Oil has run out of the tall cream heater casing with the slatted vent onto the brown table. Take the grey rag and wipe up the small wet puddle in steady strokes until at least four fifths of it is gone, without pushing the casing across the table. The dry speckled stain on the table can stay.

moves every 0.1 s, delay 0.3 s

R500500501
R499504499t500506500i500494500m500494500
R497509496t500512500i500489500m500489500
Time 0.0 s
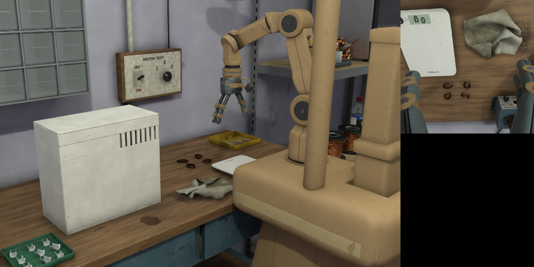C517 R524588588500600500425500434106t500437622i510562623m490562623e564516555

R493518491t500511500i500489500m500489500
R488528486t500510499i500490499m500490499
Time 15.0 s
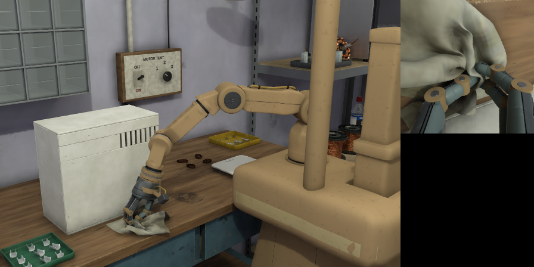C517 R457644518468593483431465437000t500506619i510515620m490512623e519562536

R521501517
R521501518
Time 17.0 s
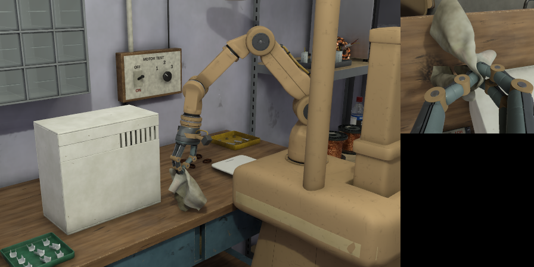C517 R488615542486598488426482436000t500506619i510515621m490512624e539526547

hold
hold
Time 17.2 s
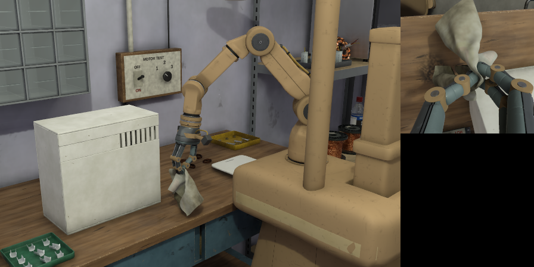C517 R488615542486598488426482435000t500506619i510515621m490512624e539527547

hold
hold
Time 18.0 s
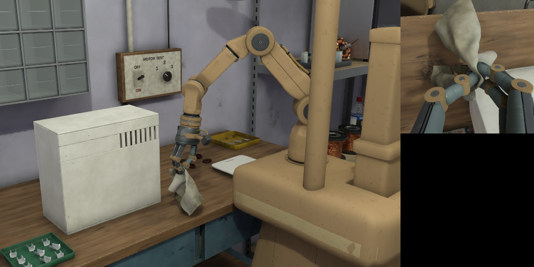C517 R488615542486598488426482435000t500506619i510515621m490512624e539527547

hold
hold
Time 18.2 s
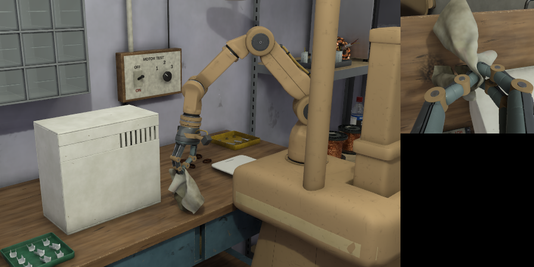C517 R488615542486598488426482435000t500506619i510515621m490512624e539527547

hold
hold
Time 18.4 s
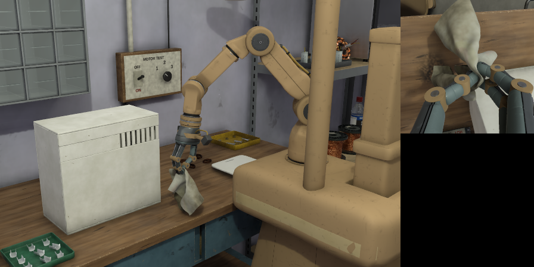C517 R488615542486598488426482435000t500506619i510515621m490512624e539527547

hold
hold
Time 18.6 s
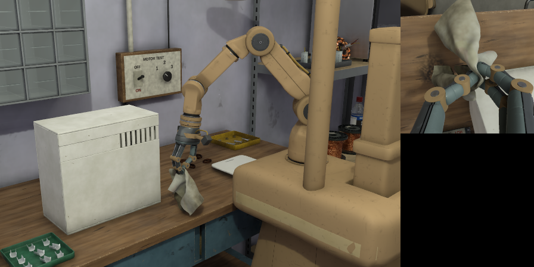C517 R488615542486598488426482435000t500506619i510515621m490512624e539527547

hold
hold
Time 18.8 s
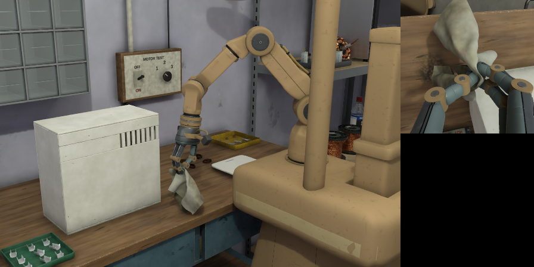C517 R488615542486598488426482435000t500506619i510515621m490512624e539527547

hold
hold
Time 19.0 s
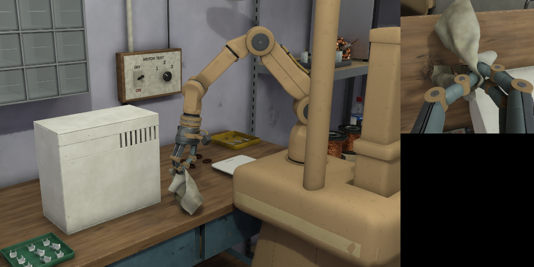C517 R488615542486598488426482435000t500506619i510515621m490512624e539527547

hold
hold
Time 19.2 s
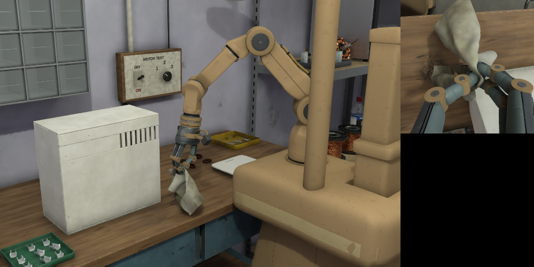C517 R488615542486598488426482435000t500506619i510515621m490512624e539527547

hold
hold
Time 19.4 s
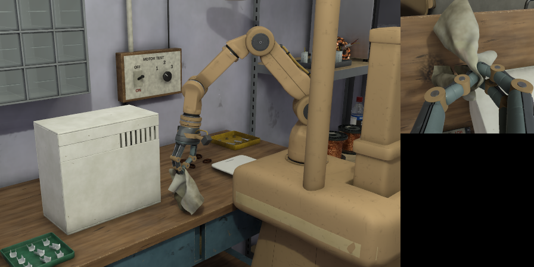C517 R488615542486598488426482435000t500506619i510515621m490512624e539527547

hold
R504500507501500499500
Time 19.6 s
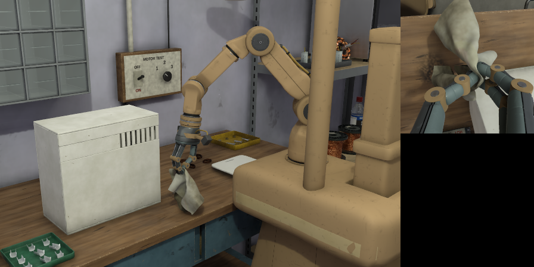C517 R488615542486598488426482435000t500506619i510515621m490512624e539527547

R508500515501500498500
R512501526502500497500
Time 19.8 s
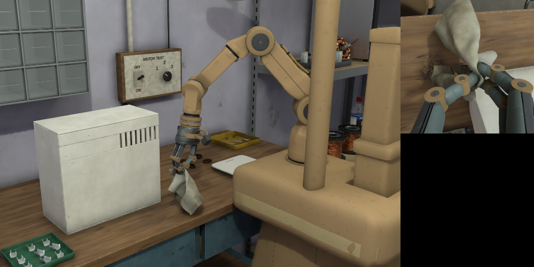C517 R488615542486598488426482435000t500506619i510515621m490512624e539527547

R516502536504500496500
R519502542504500495500
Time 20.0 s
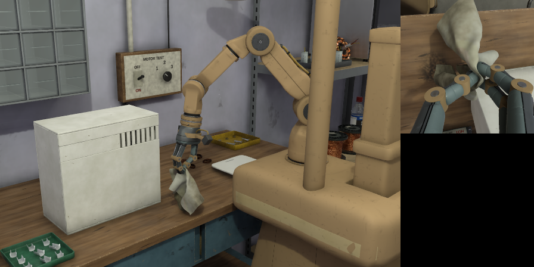C517 R489615543487599489426483435000t500506619i510515621m490512624e539527548

R520503544505500495500
R519507543506500494500
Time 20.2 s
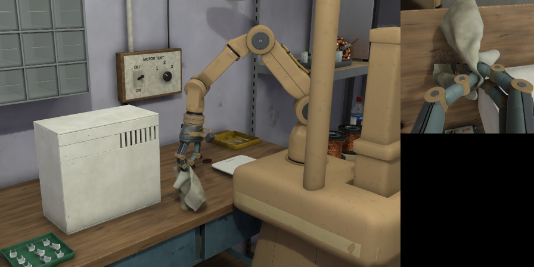C517 R491615549489599490426485435000t500506619i510515621m490512624e540526550

R518513540506500494500
R514523531504500496500
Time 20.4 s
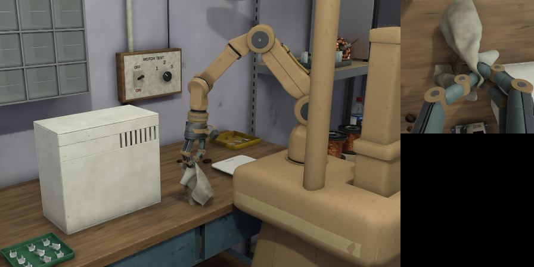C517 R497616560493600493425490434000t500506619i510515621m490512624e541526553

R510531521
R505536511
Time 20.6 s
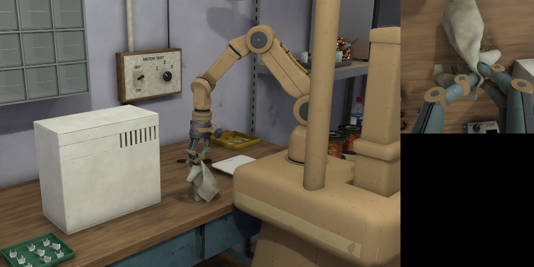C517 R501618569497600497425496434000t500506619i510515621m490512624e541526556

R502536505
R501529502
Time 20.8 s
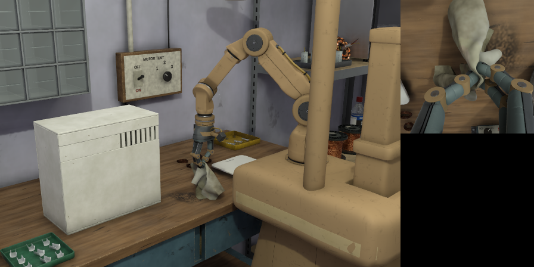C517 R504624575500600499425499434000t500506619i510515621m490512624e539528560

R501520501
R500510501
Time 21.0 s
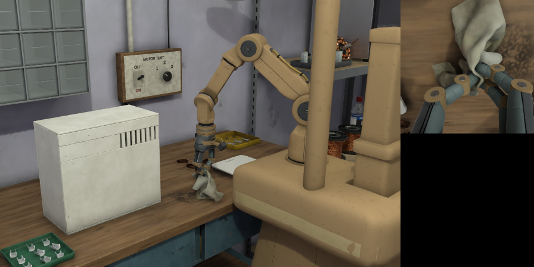C517 R504632576500600499425500434000t500506619i510515621m490512624e536533563

hold
hold
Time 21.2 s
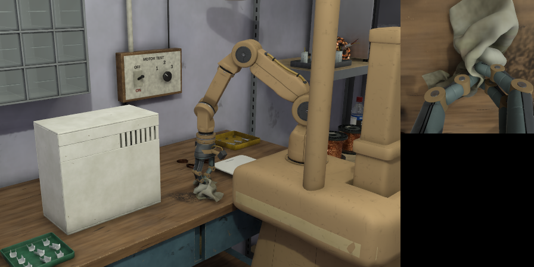C517 R504638577500600500425500434000t500506619i510515621m490512624e533537564

Rt500520483
Rt500511491i500492498m500480491
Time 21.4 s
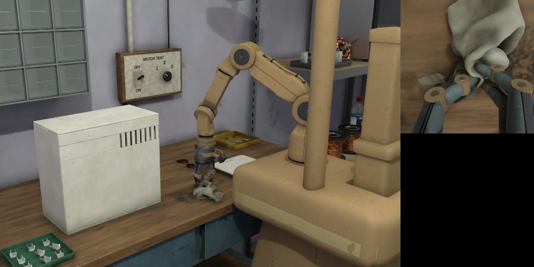C517 R504639577500600500425500434000t500506619i510515621m490512624e532538565

Rt500491500i500498501m500495497
Rt500476503i500503502m500505499
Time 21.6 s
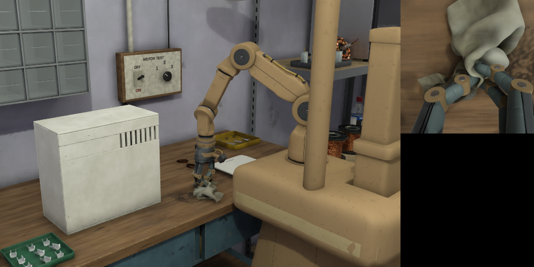C517 R504639577500600500425500434000t500506619i510515621m490512624e532538565

Rt500474504i500505503m500509500
Rt500477503i500505502m500510500
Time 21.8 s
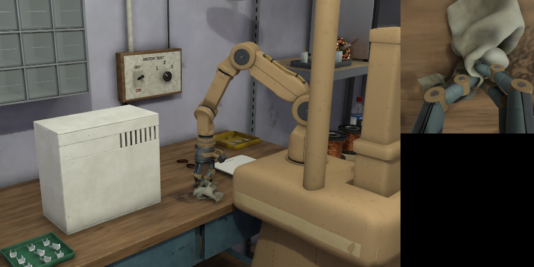C517 R504639577500600500425500434000t500506619i510515621m490512624e532538565

Rt500491501i500502501m500505501
Rt500499500m500501500
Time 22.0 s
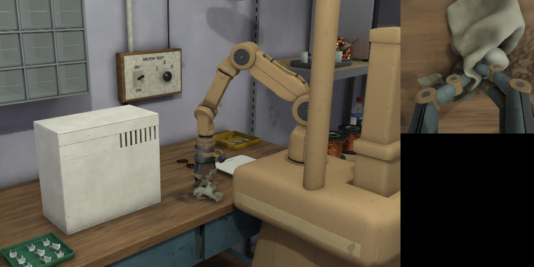C517 R504639577500600500425500434007t500493620i510515622m490512622e532538565

R501499501t500498500i500504500m500503500
R501494501t500493500i500509500m500509500
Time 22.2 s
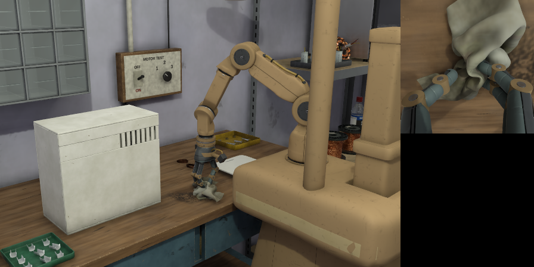C517 R504639577500600500425500434022t500481622i510518623m490518623e532538565

R501488500t500487500i500514500m500514500
R501479500t500485500i500516500m500516500
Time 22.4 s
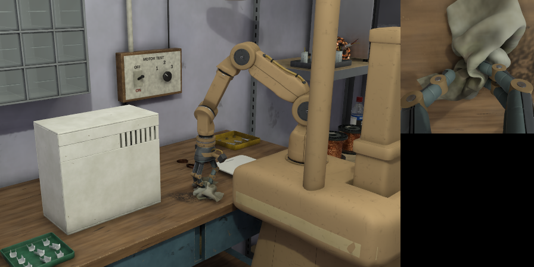C517 R504639577500600500425500434026t500479622i510519623m490519623e532538565

R501471500
R502466498
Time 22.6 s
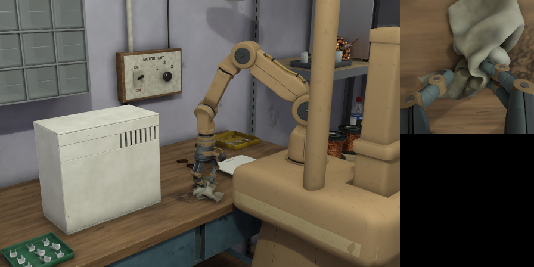C517 R504637577500600500425500434035t500475622i510524624m490524623e533538565

R505464496
R507465494
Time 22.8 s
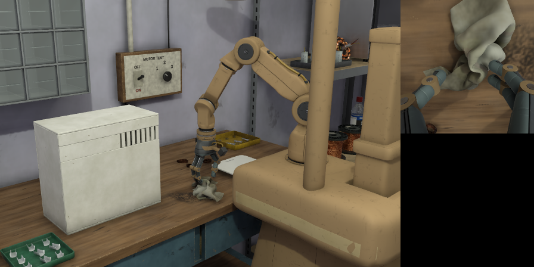C517 R505632577500600500425500434053t500466622i510533624m490533623e535535564

R507469493t500499500
R506477494
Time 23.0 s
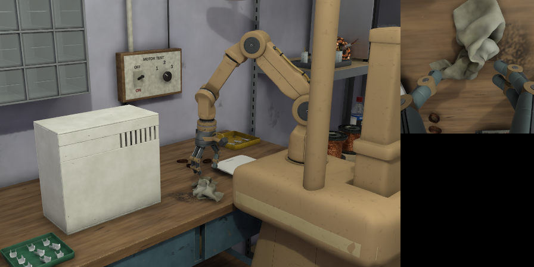C517 R505626576500600500425500434060t500463622i510537624m490537623e538530562

R504485496
R503493499
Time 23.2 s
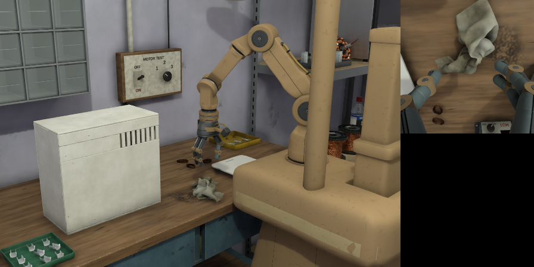C517 R506618575499600500425500434061t500462622i510537623m490537623e543526559

hold
hold
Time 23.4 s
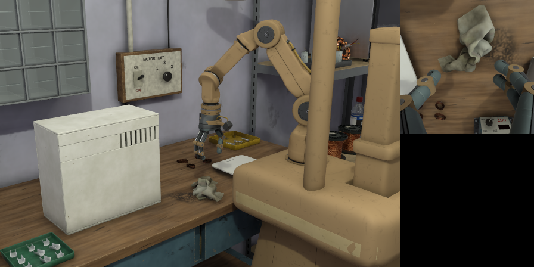C517 R508613573499600500425500434062t500462622i510537623m490537623e546523557

hold
R500500501
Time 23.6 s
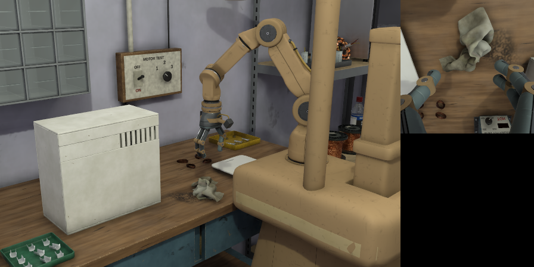C517 R508611572500600500425500434062t500461622i510538623m490537623e548522557

hold
hold
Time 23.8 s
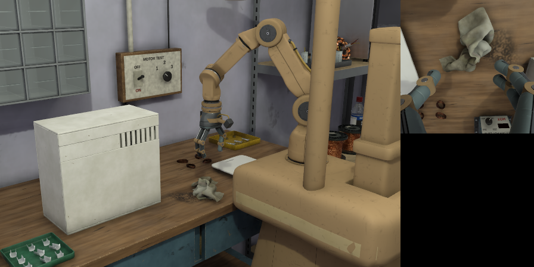C517 R508611572500600500425500434062t500461622i510538623m490537623e548522557

hold
hold
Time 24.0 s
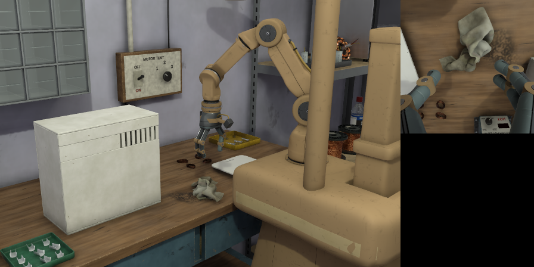C517 R508611572500600500425500434062t500461622i510538623m490537623e548522557

hold
hold
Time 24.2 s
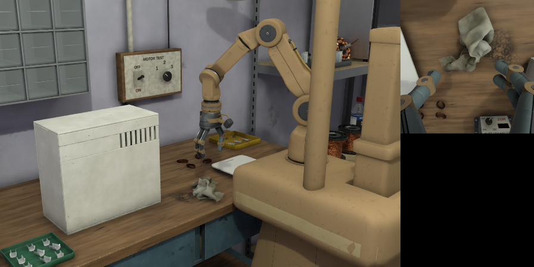C517 R508611572500600500425500434062t500461622i510538623m490537623e548522557

hold
hold
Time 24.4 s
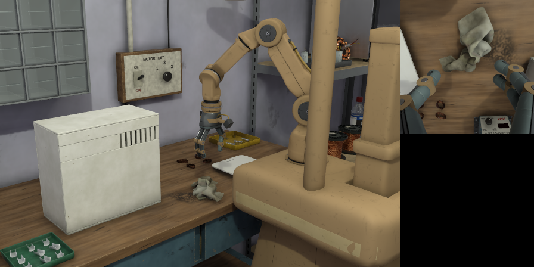C517 R508611572500600500425500434062t500461622i510538623m490537623e548522557

hold
hold
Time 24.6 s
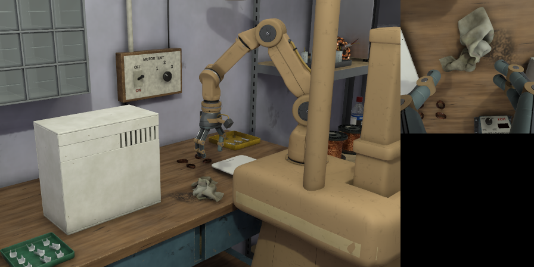C517 R508611572500600500425500434062t500461622i510538623m490537623e548522557

hold
hold
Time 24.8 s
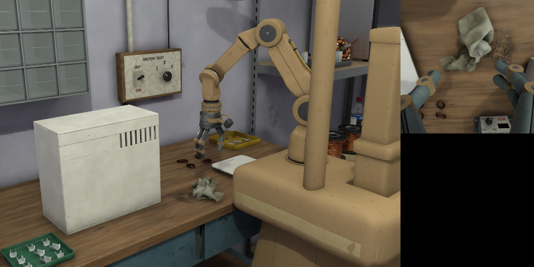C517 R508611572500600500425500434062t500461622i510538623m490537623e548522557

hold
hold
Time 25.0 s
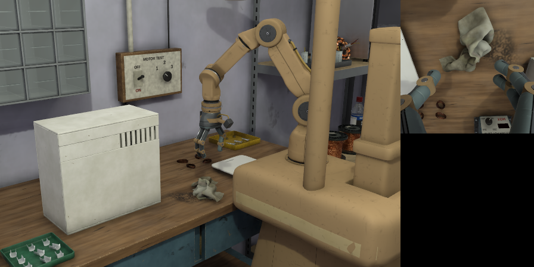C517 R508611572500600500425500434062t500461622i510538623m490537623e548522557

done
